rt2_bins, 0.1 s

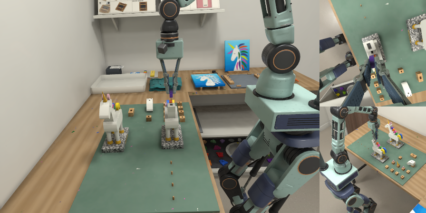R 437 23 253, 0 -1 -100, 100 -6 0, 11. Base. Camera 453 825 547, 3 -91 -42, -100 -2 -4

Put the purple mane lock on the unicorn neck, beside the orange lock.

0 128 129 123 128 128 130 241 128 128 128
